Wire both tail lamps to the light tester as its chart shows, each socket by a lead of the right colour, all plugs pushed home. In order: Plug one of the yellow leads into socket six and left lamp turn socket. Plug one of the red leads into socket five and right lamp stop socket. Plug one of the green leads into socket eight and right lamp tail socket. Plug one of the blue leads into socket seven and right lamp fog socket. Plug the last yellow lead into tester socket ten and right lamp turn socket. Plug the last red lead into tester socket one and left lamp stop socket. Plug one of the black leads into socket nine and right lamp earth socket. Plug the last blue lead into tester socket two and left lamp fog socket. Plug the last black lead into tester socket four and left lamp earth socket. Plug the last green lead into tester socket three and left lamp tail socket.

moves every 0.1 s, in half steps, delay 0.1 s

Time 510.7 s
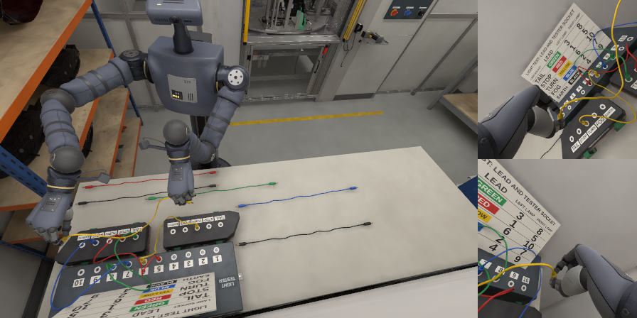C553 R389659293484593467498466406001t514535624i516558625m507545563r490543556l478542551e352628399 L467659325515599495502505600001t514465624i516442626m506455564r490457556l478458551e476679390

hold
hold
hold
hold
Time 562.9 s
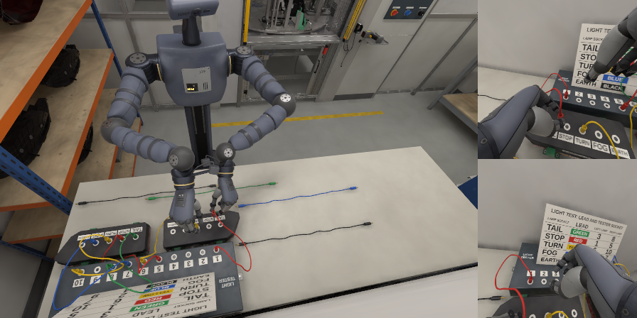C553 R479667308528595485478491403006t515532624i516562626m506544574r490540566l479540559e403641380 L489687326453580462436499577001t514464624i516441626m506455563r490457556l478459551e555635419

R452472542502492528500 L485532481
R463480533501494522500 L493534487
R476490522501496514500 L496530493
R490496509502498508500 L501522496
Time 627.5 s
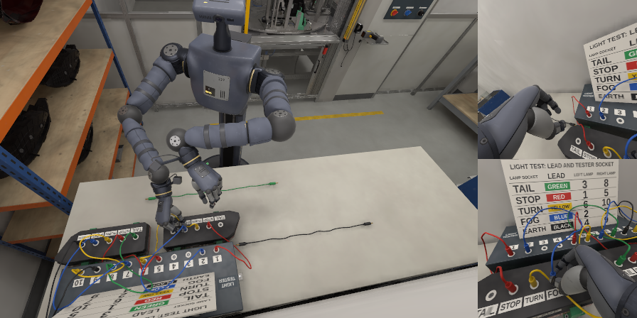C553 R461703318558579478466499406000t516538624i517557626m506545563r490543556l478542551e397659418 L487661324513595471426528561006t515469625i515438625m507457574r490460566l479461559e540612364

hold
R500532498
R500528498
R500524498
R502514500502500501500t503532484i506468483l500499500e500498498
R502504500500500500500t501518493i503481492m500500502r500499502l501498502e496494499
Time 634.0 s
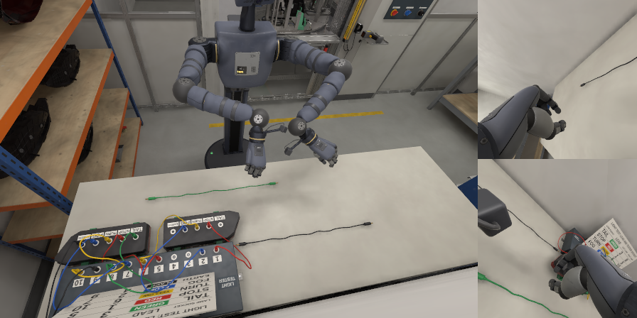C553 R532680368486599498515500401006t515531624i515562626m506543574r490540566l479539559e457628425 L612680385553585506438534571006t515469625i515438625m507457574r490460566l479461559e615616456

R496498501 B500500528
L496498499 B500500515
R494500499 L493500497 B503500504
B512500499
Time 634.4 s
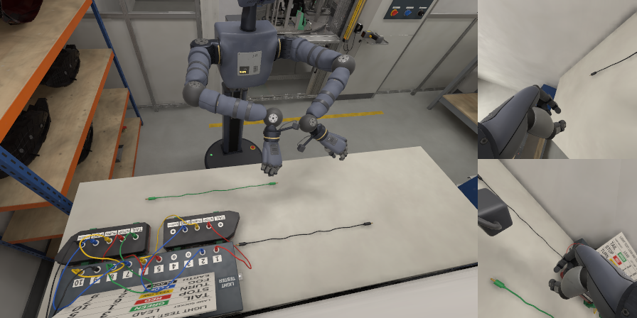C553 R544680370486599496522499402006t515531624i515562626m506543574r490540566l479539559e467628420 L622680392552585510433534566006t515469625i515438625m507457574r490460566l479461559e621616466

R497502497 B525500499
B538500500
B548500500
B554500499
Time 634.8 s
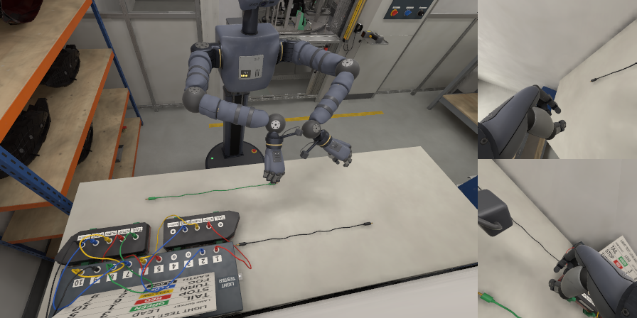C553 R546679358487599496522499402006t515531624i515562626m506543574r490540566l479539559e469628410 L625680380553584510433534566006t515469625i515438625m507457574r490460566l479461559e624616456

B556500499
B556500500
B552500500
B544500500
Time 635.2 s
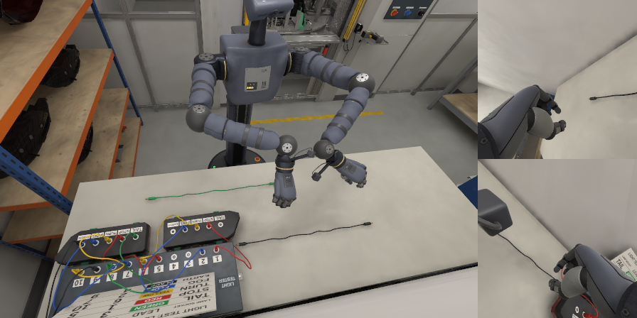C553 R553680334487599497522500402006t515531624i515562626m506543574r490540566l479539559e476628387 L631680355553584510433534566006t515469625i515438625m507457574r490460566l479461559e630616432

B534500500
B522500500
B510500500
hold
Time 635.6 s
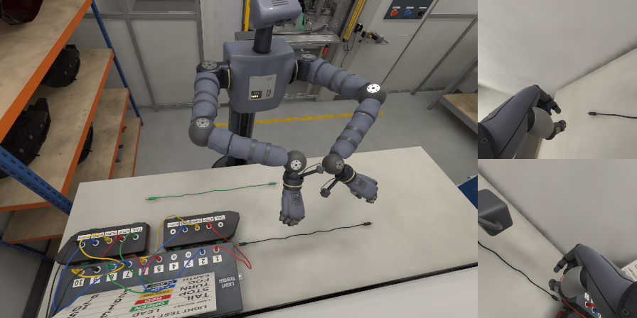C553 R557681320486599497522500402006t515531624i515562626m506543574r490540566l479539559e480628372 L635681342552585511433533566006t515469625i515438625m507457574r490460566l479461559e634616417

hold
hold
hold
hold
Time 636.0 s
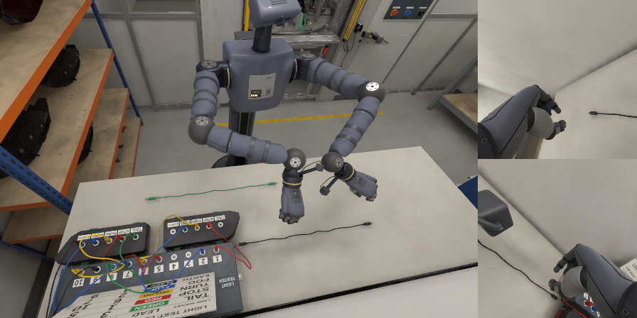C553 R556680322487599496522499402006t515531624i515562626m506543574r490540566l479539559e480628371 L634680343553584510433534566006t515469625i515438625m507457574r490460566l479461559e634616417

hold
hold
hold
hold
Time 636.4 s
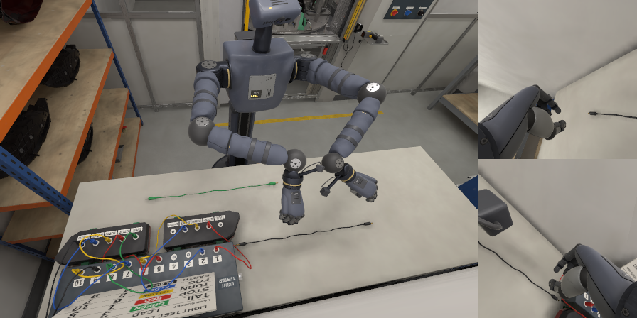C553 R556680321487599496522499402006t515531624i515562626m506543574r490540566l479539559e480628371 L635680343553584510433534566006t515469625i515438625m507457574r490460566l479461559e634616417

R493506496499500506500 L505506497503504497500
R482512494497500513500 L513512493509508496500
R471520490495502522500 L521522491515514493500
R460528487493502530500 L528528487518520490500
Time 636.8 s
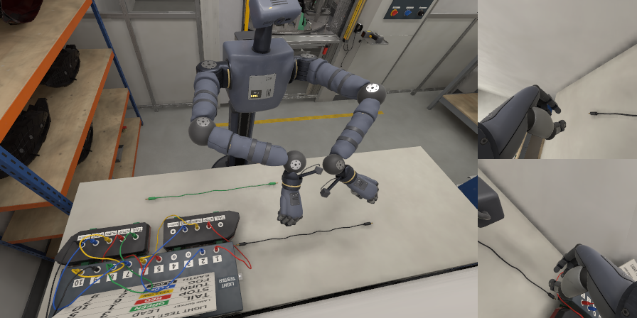C553 R553682320480598495522500402006t515531624i515562626m506543574r490540566l479539559e480628371 L637682342555583512437532570006t515469625i515438625m507457574r490460566l479461559e634616417

R453534482492502535500 L534534486522524487500
R448536481490504537500 L535536484524524486500
R449538483490504537500 L535536484524524486500e509530504
R449538483490502537500 L534534486524524488500e512532506
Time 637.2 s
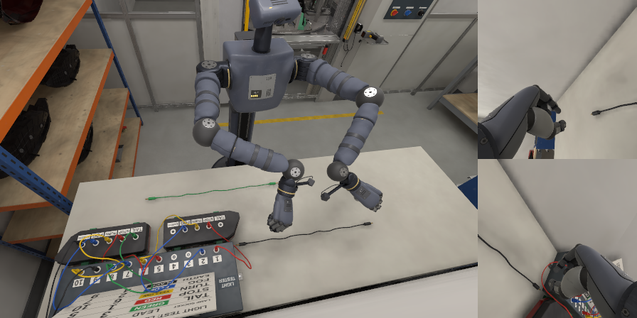C553 R542689316455589490519499402006t515531624i515562626m506543574r490540566l479539559e483629372 L644689339565574515453524585006t515469625i515438625m507457574r490460566l479461559e634620416

R448538481491502539500 L536536488524524488500e512532507
R450536481491502539500e526514504 L536536486522526487500e507530504
R451540483492502535500e523520503 L532538486522524487500e506530501
R456544486493502530500e522528505 L530542487520522487500e504534501
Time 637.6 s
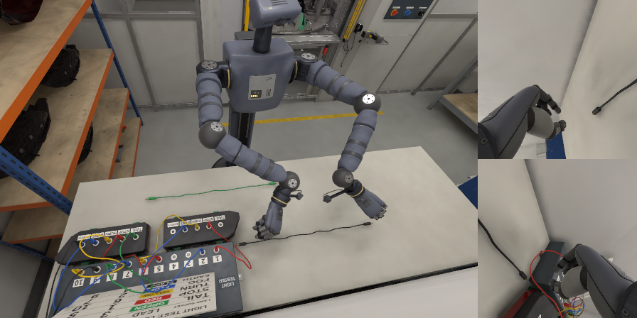C553 R530696312431571485518497402006t515531624i515562626m506543574r490540566l479539559e488632372 L652697336575565515472511595006t515469625i515438625m507457574r490460566l479461559e636627417

R467552489493502524500e522536507 L521550491515516493500e500544502
R480556492495502515500e523538509 L513554495507510496500
R491550498 L506548499
R498532500 L502532500
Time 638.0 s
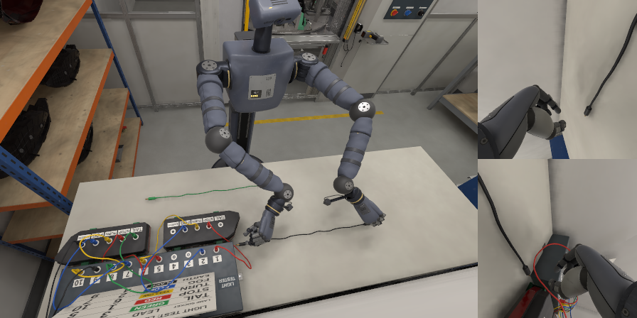C553 R523708310421559484517497401006t515531624i515562626m506543574r490540566l479539559e493640373 L657708334580559513482503598006t515469625i515438625m507457574r490460566l479461559e636636417

R498516500 L498514500
L498504500500500500500
hold
hold
